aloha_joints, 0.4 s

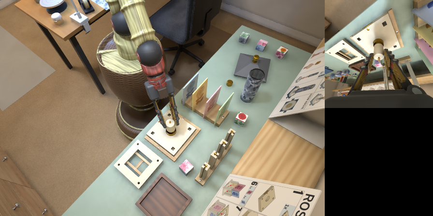R joints 33 -15 38 111 -1 17 2, 471 -289 105, 39 -26 -88, 56 83 0, 34. Torso joints 73. Camera 723 -582 848, -35 38 -86, 82 57 -9
[0.578, -0.254, 0.655, 1.944, -0.026, 0.304, 0.035, 0.26, 0.073]

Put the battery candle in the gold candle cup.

[0.576, -0.244, 0.663, 1.942, -0.030, 0.287, 0.040, 0.19, 0.073]
